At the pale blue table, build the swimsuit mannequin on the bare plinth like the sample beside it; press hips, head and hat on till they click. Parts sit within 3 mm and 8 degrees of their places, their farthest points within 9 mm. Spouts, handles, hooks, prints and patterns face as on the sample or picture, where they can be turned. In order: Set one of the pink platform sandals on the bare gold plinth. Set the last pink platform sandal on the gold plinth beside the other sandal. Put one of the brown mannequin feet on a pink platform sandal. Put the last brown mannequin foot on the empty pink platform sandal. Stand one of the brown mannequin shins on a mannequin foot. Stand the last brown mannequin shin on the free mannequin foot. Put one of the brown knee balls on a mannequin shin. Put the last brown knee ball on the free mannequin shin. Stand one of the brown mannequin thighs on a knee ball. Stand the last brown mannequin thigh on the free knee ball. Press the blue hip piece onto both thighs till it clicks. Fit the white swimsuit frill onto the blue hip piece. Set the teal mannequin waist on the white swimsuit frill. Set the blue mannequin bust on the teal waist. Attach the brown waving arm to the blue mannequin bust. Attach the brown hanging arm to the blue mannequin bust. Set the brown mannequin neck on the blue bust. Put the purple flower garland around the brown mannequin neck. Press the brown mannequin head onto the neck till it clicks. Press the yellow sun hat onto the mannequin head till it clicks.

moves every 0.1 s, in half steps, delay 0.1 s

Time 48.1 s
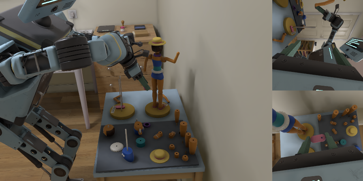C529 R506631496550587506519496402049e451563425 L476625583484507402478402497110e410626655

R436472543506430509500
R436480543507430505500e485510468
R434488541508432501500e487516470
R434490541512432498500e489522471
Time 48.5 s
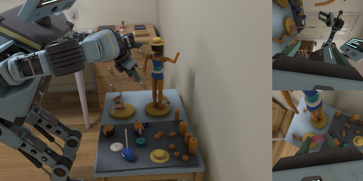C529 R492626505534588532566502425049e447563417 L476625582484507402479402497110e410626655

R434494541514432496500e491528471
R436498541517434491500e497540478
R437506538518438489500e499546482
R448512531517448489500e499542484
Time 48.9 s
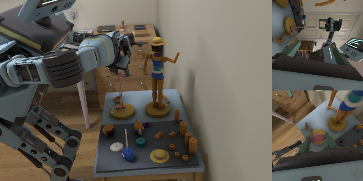C529 R478625514517582554594504465049e445569412 L476625583484507402479402497110e410626655

R463520522513464492500
R480520513507480495500
R493510505
R500502500500498500500
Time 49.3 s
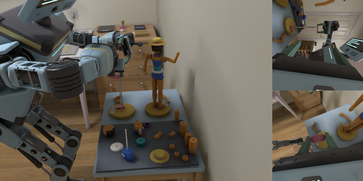C529 R471628518507577563599501488049e445577409 L476625582484507402479402497110e410626655

hold
R500500500500500500500
R500500500
hold
hold
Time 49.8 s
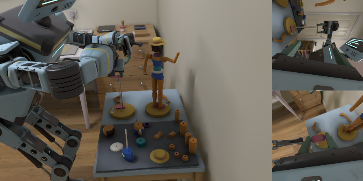C529 R471628518507577564599500489049e445577409 L476625583484507402479402497110e410626655

R500506500
R498510500502498500500
R498514500
R500514500
R500520500
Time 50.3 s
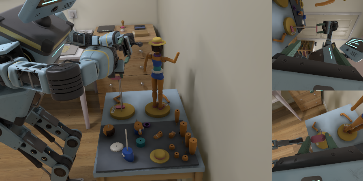C529 R471630518507576564599500490049e445579409 L476625583484507402479402497110e410626655

R500528500
R500546500
R500562500e507524507
R500570500 Le502496502
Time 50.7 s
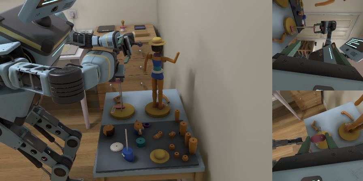C529 R471636518507576564599500490049e446582409 L476625583484507402479402497110e410626655

R500570500
R500572500
R500576498
R500572498
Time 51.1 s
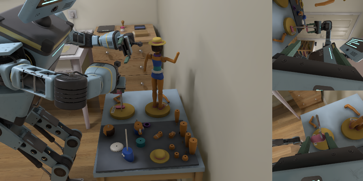C529 R471652518506576564599500490049e448589411 L476625583484507402478402496110e410626655

R500570500
R500572500
R500568500e504534514
R500554500
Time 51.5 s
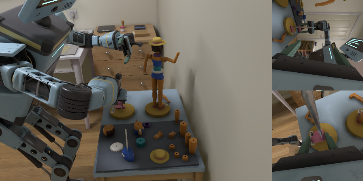C529 R471668518506576564599500490049e448599413 L476625583484507402479402497110e410626655

R500538500
R500524498
R500516498
R500508500
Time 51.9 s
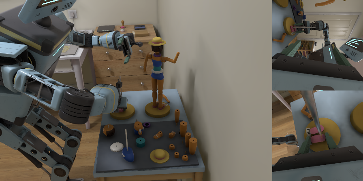C529 R470677518506576564599500490049e448604414 L476625583484507402479402497110e410626655

R500504500
hold
hold
R500502500500500500510
R500502500500500500504
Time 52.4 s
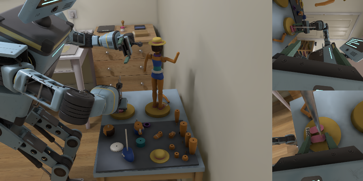C529 R470678518506576564599500490049e448604415 L476625583484507402479402497110e410626655

R501494494
R499480484
R498466474
R497460468
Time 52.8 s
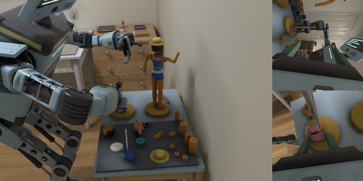C529 R470675515506576564599500490053e447603413 L476625583484507402479402497110e410626655

R505456467496506503500
R521458466491518508500
R541468463485534510500e499460494
R558488458482548513500
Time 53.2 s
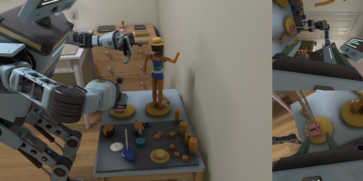C529 R473666508510579560598503480053e444597407 L476625583484507402479402497110e410626655

R568502455482556515500
R570508454482560513500
R570506454483562509500
R570506454485562506500e516494522
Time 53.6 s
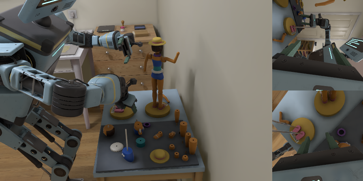C529 R488667498523588542581507441053e446592408 L476625582484507402479402497110e410626655

R569506452486562502500e516494522
R570506454488564500500e516496522
R567506453491564497500e516500524
R568504455493564493500
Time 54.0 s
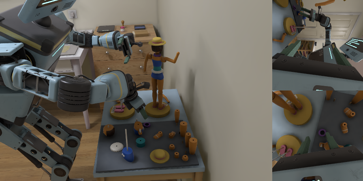C529 R503668488536591519544501410053e449591413 L476625582484507402479402497110e410626655

R567504453492564491500
R567502453494562487500
R568502455495562483500
R567504453497562480500e518514538
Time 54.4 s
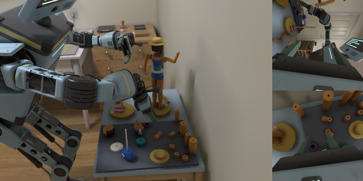C529 R518668478547588494499494400053e452594419 L476625583484507402479402497110e410626655

R564508455499558478500e516516538
R562512458498554476500e515524542
R549518466499544480500e512528539
R533524477500530486500e507526529
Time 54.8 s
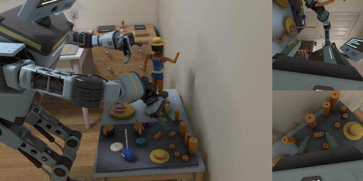C529 R532671468553580472457497410053e456598428 L476625583484507402478402497110e410626655

R516522487500516490500
R507508495
hold
hold
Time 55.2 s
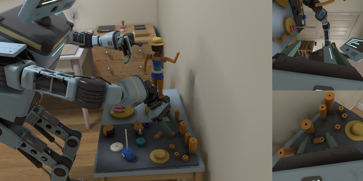C529 R535674466554577466447500415053e457602432 L476625583484507402479402497110e410626655

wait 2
R500480500500500500494
R500454502
R499426504500500502494
R493408507500498502500e499446484
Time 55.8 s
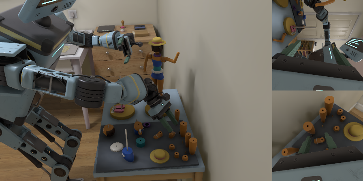C529 R535669466555577466448500415047e457600431 L476625583484507402479402497110e410626655

R484398513501496504494e497438482
R475396522501492506500e493440481
R465402534503490508494e494442489
R456410541504488510500
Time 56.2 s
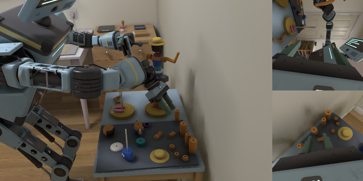C529 R532648469554578469451499413035e456587427 L476625583484507402479402497110e410626655

R447416549504484512500
R440424554504482514500
R436430559504482514500
R433434561504482514500e498460512
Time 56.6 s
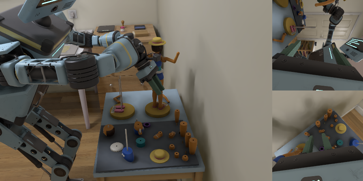C529 R520629479550583477461499408029e455577425 L476625583484507402479402497110e410626655

R427442564504482512500e499460516
R424450567504484512500e501468522
R420462570504484510500e504476526
R416474570504486510500e505476530
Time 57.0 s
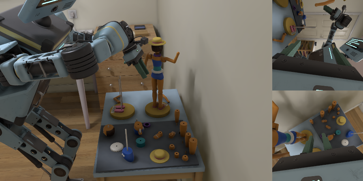C529 R507618491546587485472498404029e454569428 L476625583484507402479402497110e410626655

R412490569503490508500
R411508567503492506500
R415530562
R420546557502498502500
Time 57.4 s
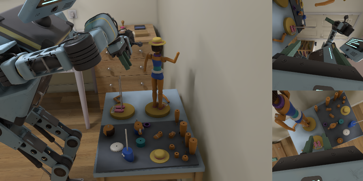C529 R486614508542590492482499402029e456566436 L476625583484507402479402497110e410626655

R431562552e517520554
R441572546e516526552
R453584538e516536548
R466590530
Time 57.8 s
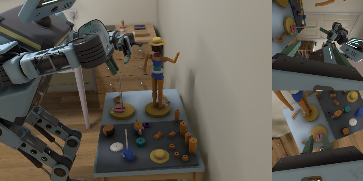C529 R470626519541591493483500401029e459570447 L476625583484507402479402497110e410626655

R477594522
R484596517
R494594513e506554523
R500594510500498500500e503550520
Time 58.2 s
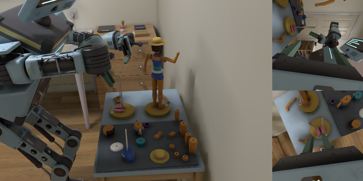C529 R465646524541591493483500401029e462582455 L476625583484507402479402497110e410626655

R503590506e501552516
R505586503e500550510
R506570501
R506550499
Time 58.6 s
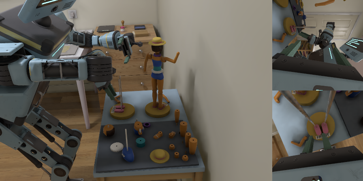C529 R465666526541591493484500401029e462593459 L476625583484507402479402497110e410626655

R504526499
hold
hold
hold
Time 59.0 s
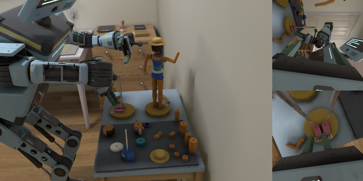C529 R466673526541591493484500401029e462597460 L476625583484507402479402497110e410626655

hold
R504508499
R506518499
R508520499500500502500
R506516499
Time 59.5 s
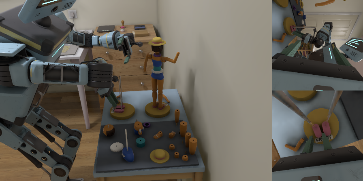C529 R467676526541591493484500401029e462598459 L476625583484507402479402497110e410626655

R506514499
R504512499
R504508499
hold
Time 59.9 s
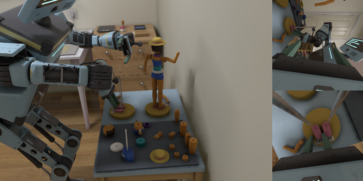C529 R467677526541591493484500401029e462600459 L475625583484507402478402497110e410626655

hold
R504508499500500500492
hold
hold
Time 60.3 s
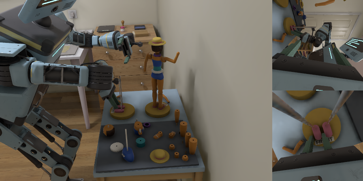C529 R468678526541591493484500401029e462600459 L476625583484507402479402497110e410626655

hold
hold
hold
hold
R500500500500498500500
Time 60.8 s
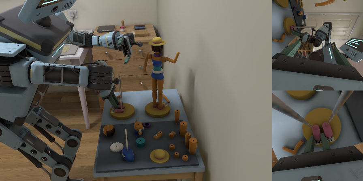C529 R468678526541591493484500401023e462601459 L476625583484507402479402497110e410626655

R500500500500496500500
hold
hold
R500500500500500500503
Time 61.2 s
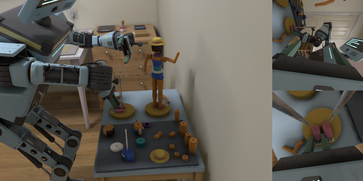C529 R468678526541591494486500401023e462600459 L476625582484507402479402497110e410626655

hold
R496492501
R490478502e502482502
R484460501e504470497
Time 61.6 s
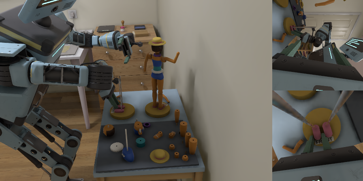C529 R467677526541591494485500401026e462600459 L476625583484507402479402497110e410626655

R484444499502498500500e503464493
R489438483502490498500
R502444451503470493500
R514452423505454491500
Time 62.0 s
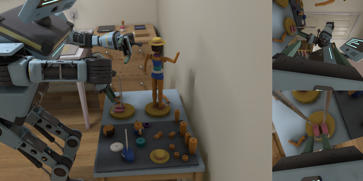C529 R465665523542591498492501400026e462593456 L476625583484507402479402497110e410626655

R522462409506450489500e468448353
R530468408506450487500e449454356
R540476411504454485500e435466362
R551484415504462485500e430476378
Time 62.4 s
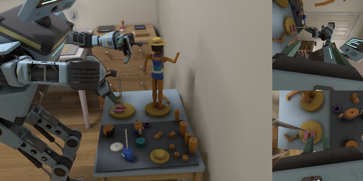C529 R470657504548586519529505404026e456582427 L476624583484507402478402497110e410626655

R562496419502468488500
R573498426502472488500
R580506432500478490500
R584516440501484492500
